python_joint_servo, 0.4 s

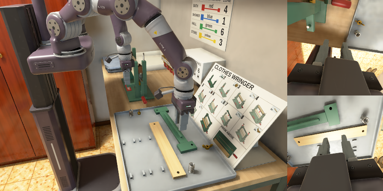R joints 38 58 23 61 1 39 -39, 450 -489 143, -1 2 -100, 1 -100 -2, 33. L joints -49 38 26 100 -1 15 50, 303 -85 168, 0 0 -100, 1 -100 0, 33. Torso joints 880. Base. Camera 199 -1051 592, 17 86 -47, 98 -21 -3
right.servo_j([0.656, 1.013, 0.395, 1.063, 0.009, 0.686, -0.676])
right.gripper.move(0.033)
left.servo_j([-0.847, 0.671, 0.459, 1.746, -0.020, 0.263, 0.880])
left.gripper.move(0.033)
torso.move(0.880)
base.move(0.000, 0.000, 0.000)

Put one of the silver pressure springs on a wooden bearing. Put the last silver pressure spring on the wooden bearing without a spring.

right.servo_j([0.667, 1.059, 0.375, 1.016, 0.003, 0.695, -0.681])
left.servo_j([-0.846, 0.672, 0.461, 1.745, -0.010, 0.256, 0.869])
